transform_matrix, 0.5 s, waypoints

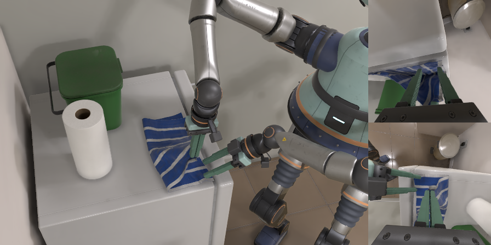R 444 -277 117, 11 -7 -99, 82 -56 13, 2. L 412 -250 35, 51 -59 -62, 75 66 -1, 40. Camera 1081 198 1113, -53 -42 -74, -64 77 1
right matrix: 0.565 0.817 0.112 0.444 0.825 -0.561 -0.073 -0.277 0.003 0.134 -0.991 0.117; gripper: 0.002
left matrix: -0.411 0.754 0.512 0.412 0.463 0.657 -0.595 -0.250 -0.785 -0.007 -0.619 0.035; gripper: 0.040

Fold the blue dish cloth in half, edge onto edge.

right matrix: 0.565 0.817 0.113 0.444 0.825 -0.560 -0.073 -0.277 0.004 0.134 -0.991 0.117; gripper: 0.000
left matrix: -0.412 0.754 0.511 0.418 0.465 0.656 -0.594 -0.257 -0.783 -0.007 -0.622 0.018
